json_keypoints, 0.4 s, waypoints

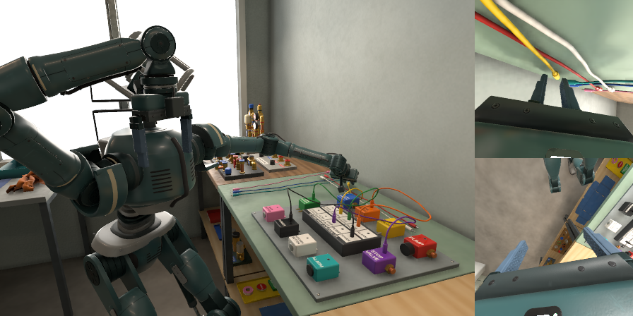R 300 -189 367, 0 0 -100, 0 100 0, 110. L 449 769 24, 6 79 -61, -100 8 0, 26. Base. Camera 750 -601 519, -54 80 -27, 83 55 -3
{"right": {"points": [299.6, -189.5, 487.2, 299.6, -254.3, 367.0, 299.6, -124.3, 367.3]}, "left": {"points": [441.2, 673.9, 96.7, 425.9, 770.7, 23.7, 472.0, 766.9, 23.6]}, "base": [0.0, 0.0, 0.000]}

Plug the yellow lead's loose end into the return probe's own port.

{"right": {"points": [299.3, -189.1, 486.7, 299.3, -253.8, 366.5, 299.3, -123.8, 366.8]}, "left": {"points": [441.2, 674.1, 89.0, 425.9, 770.7, 15.7, 472.0, 766.9, 15.6]}, "base": [-0.2, 0.0, 0.000]}
